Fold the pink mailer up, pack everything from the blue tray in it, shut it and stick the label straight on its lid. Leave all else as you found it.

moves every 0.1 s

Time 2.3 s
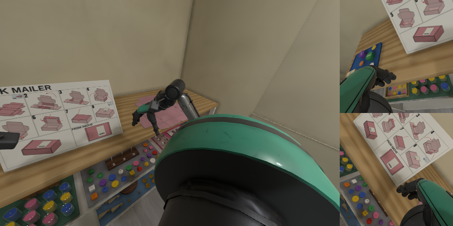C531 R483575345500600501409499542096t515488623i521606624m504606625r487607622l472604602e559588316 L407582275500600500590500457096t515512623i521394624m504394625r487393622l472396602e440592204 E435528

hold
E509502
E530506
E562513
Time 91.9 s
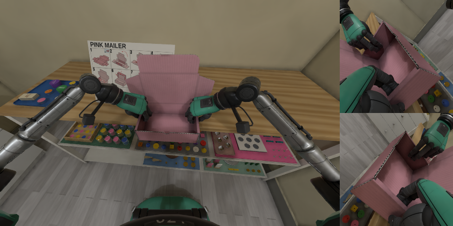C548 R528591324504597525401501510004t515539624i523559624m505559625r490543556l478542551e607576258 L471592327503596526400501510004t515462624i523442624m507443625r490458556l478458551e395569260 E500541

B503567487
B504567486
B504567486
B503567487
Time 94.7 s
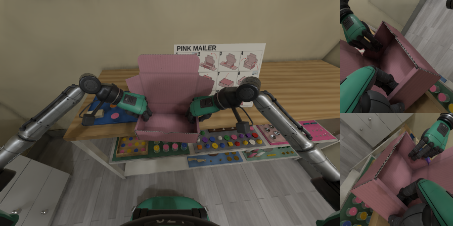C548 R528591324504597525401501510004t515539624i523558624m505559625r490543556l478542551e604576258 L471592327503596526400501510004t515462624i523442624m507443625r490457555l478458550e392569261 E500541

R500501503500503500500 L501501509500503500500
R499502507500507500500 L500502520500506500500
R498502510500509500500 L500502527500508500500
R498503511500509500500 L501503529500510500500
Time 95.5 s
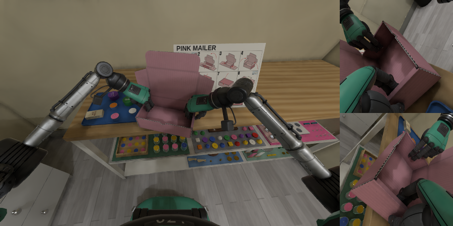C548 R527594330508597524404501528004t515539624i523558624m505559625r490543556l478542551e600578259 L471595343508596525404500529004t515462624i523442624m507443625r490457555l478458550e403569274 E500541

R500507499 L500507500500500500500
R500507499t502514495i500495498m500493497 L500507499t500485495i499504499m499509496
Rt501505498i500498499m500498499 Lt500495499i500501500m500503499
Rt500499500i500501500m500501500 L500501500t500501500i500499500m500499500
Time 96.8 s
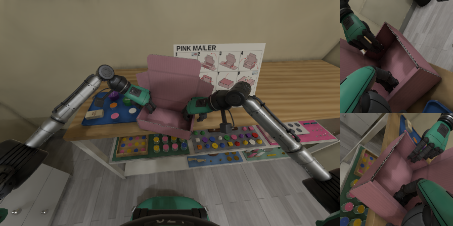C548 R527596330508597525404501528031t515524624i524570626m506570626r490541561l479539556e601579258 L471597343508596525404501528032t515476624i523429625m507430625r490459562l479461556e403570273 E500541

Lr500501504
R500496500l500500502 L500496500l500500502
R500490500l500500502 L499489499r500500501
R501476500r500500501 L496469495
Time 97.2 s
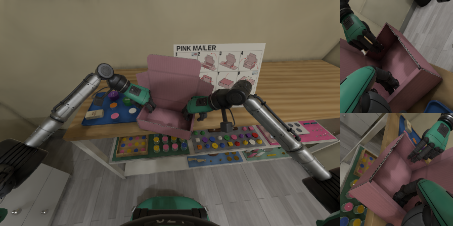C548 R527594330508597524404501528031t515524624i524570626m507570626r490540565l478539558e601578259 L471595343508597525404501528032t515477624i523430625m507430625r490460565l479461559e403569274 E500541

R503465500499500500500l500500502 L489451492
R515468497 L474449495
R528478496499499501500 L461457500499497500500t500501500i500499500m500498500
R537489495498499501500 L455466504498489499500
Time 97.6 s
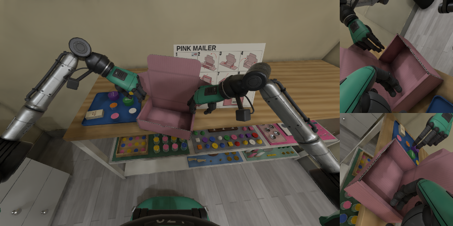C548 R533581329508597524404501528031t515524624i524570626m507570626r490540566l478539560e604573261 L461575342508596525404501527032t515477624i523429625m507430625r490460566l479461559e398562274 E500541

R541495494498499501500 L454474506496482498500t500503500i500498500m500497500
R542498494498499501500 L458483506495477498500
R542499494498499500500e518491475 L463487506495475498500t500503500i500497500m500498500
R543500494498499500500e515491476 L466489506495475498500
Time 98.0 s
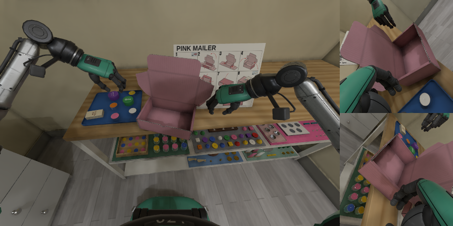C548 R551580326506597522404500526031t515524624i524570626m507570626r490540566l478539560e613569250 L442566344503598521400505494038t514480624i523427625m507427625r490460566l479461559e390557268 E500541

R540500494498498500500 L466489506495475498500t501503500i500497500m500497500
R525500496499499500500 L466490506495475499500
L466489506495475499500t500503500i500497500m500497500
L466489506495475498500e488486488
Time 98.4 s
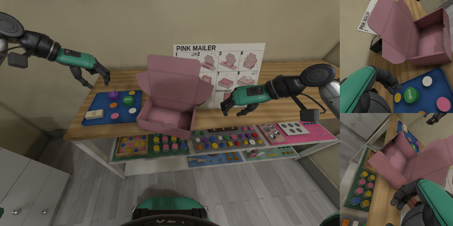C548 R562580324505598521403499525031t515524624i524570626m507570626r490540566l478539560e617566244 L427562347499599513410505457044t515482624i523424625m507424625r490460566l479461559e384553262 E500541

L466489506495475498500t500503500i500497500m500498500e490487489
L466489506495475498500
L467489505495475498500t500503500i500498500m500498500
L466490505495475498500i500498500m500498500
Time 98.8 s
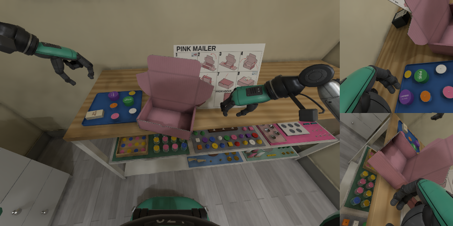C548 R562580325505598521403500525031t515524624i524570626m507570626r490540566l478539560e617566244 L412558349499600505433503426049t515485624i523421625m507421625r490460566l479461559e381549259 E500541

L468490505495476499500
R500499500 L480494504497485500500
L494498501
hold
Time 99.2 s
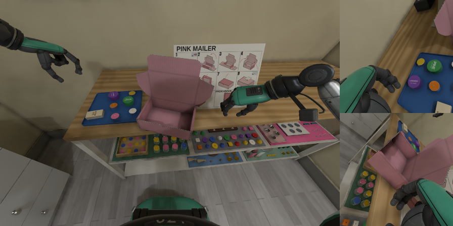C548 R562580325505598520403500525031t515524624i524570626m507570626r490540566l478539560e617566244 L403555351500600500451500413052t515486624i523420625m507420625r490460566l479461559e380546258 E500541

hold
L503511497501491506500t500501500i500499500m500499500
L505523493502482511500t500502500m500498500
L507527491502479513500
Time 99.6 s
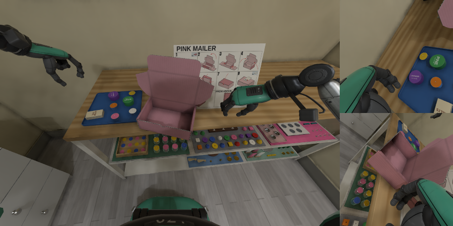C548 R562580325505598520403500525031t515524624i524570626m507570626r490540566l478539560e617566244 L404560349491600500463497407053t515487624i523419625m507419625r490460566l479461559e378546254 E500541

L508526491502478514500i500499500
L508527492502478514500
L507527493502479513500t500501500i500498500m500499500
L507528493502479513500
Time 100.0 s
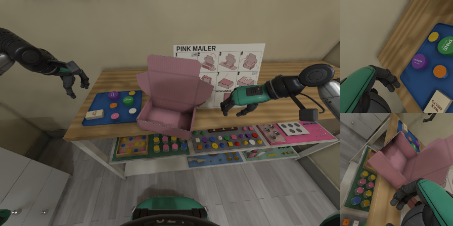C548 R562580325505598520403500525031t515524624i524570626m507570626r490540566l478539560e617566244 L406572345471596497496496400055t515488624i523418625m507418625r490460566l479461559e378548252 E500541

L506530493502479513500t500502500m500498500
L505539495501483511500
L504544497501489508500
L502530498500494504500
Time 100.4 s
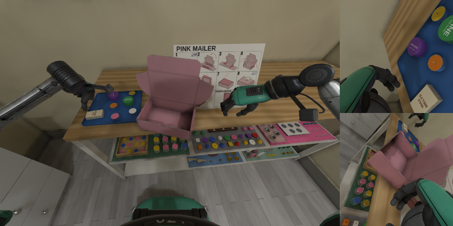C548 R562580325505598520403500525031t515524624i524570626m507570626r490540566l478539560e617566244 L408588343458590491521500402058t515490624i523417625m507416625r490460566l479461559e382556256 E500541

L500510499500498501500
hold
hold
L499512500
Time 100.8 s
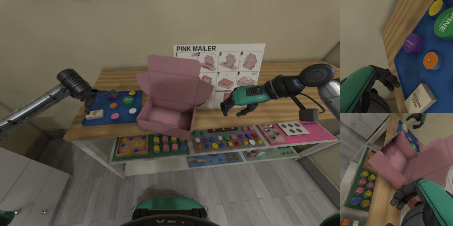C548 R562580325505598521403500525031t515524624i524570626m507570626r490540566l478539560e617566244 L408590343457590490523500403058t515490624i523417625m507416625r490460566l479461559e382557256 E500541

L497523500
L497525500
L498521500
L500516500
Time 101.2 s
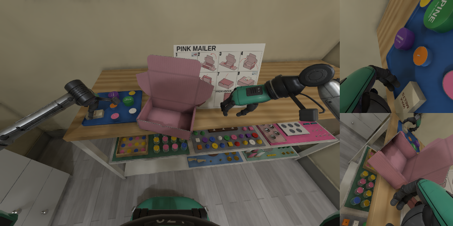C548 R562580325505598520403500525031t515524624i524570626m507570626r490540566l478539560e617566244 L407600343457590490523500403058t515490624i523417625m507416625r490460566l479461559e383559254 E500541

L501510500e500500500
L501504500
hold
hold
Lt500494500i500505500m500505500
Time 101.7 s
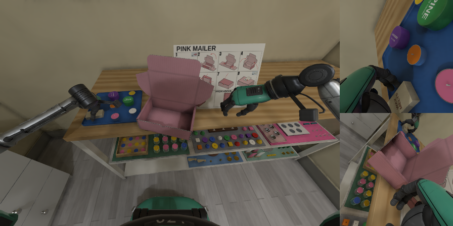C548 R562580325505598520403500525031t515524624i524570626m507570626r490540566l478539560e617566244 L407603343457590490523500403058t515490624i523417625m507416625r490460566l479461559e383559254 E500541

hold
Li500505500m500505500
Lt500496500i500505500m500505500
Lt500496500i500505500m500505500
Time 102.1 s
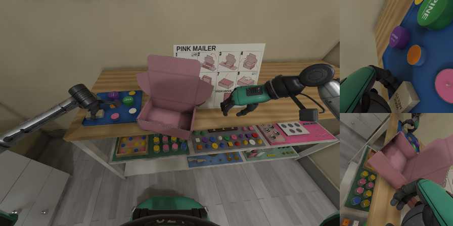C548 R562580325505598520403500525031t515524624i524570626m507570626r490540566l478539560e617566244 L407603343457590490523500403047t515484624i523422625m507422625r490460566l479461559e383559254 E500541

Lm500505500
Lt500497500i500505500m500505500
Lt500497500m500505500
Lt500497500i501504500m500505500
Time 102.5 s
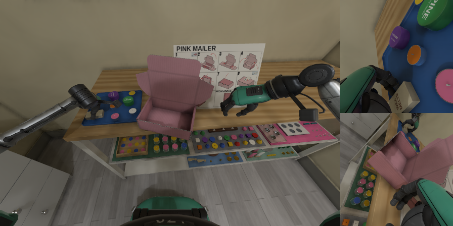C548 R562580325505598520403500525031t515524624i524570626m507570626r490540566l478539560e617566244 L407603343457590490523500403038t515481624i523427625m507428625r490460566l479461559e383559254 E500541

Lt500501500i501505500m500499500
Lt501500500i501500500m500501500
Lt501493499i500502499m499504498r500500499
Lt501485498i499505499m499508498r500500497l500499498
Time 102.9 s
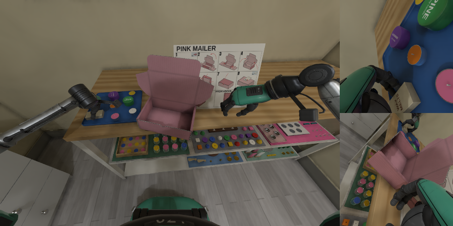C548 R562580325505598520403500525031t515524624i524570626m507570626r490540566l478539560e617566244 L407603343457590490523500403038t515482624i524429625m507429625r490460566l479461559e383559254 E500541

Lt501484497i499506499l501500497
Li499507499m500508498r500500497l501499497
Lt501485497r500500497l501499497
hold
Lr500500497l500500498
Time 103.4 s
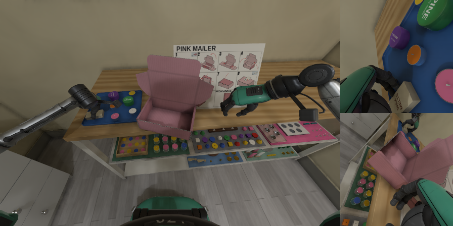C548 R562580325505598520403500525031t515524624i524570626m507570626r490540566l478539560e617566244 L407603343457590490523500403035t515479624i524429625m506429625r491460561l479460555e383559254 E500541

Lt500485497l500500498
L499487500t500488498i499506499m500507498r499500497l500500498
L500464500l500499498
L507453500500505500500t500487498r500499498
